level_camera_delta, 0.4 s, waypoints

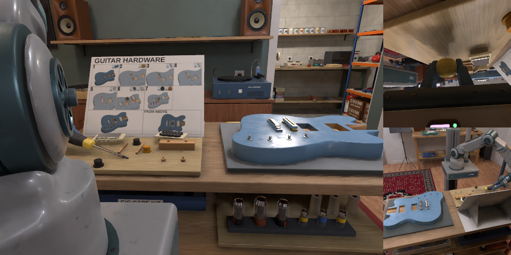R -340 217 593, 71 66 -23, 31 0 95, 32. Camera 1134, -1 31 95, 100 2 0

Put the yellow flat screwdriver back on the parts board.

R495525501500500501497
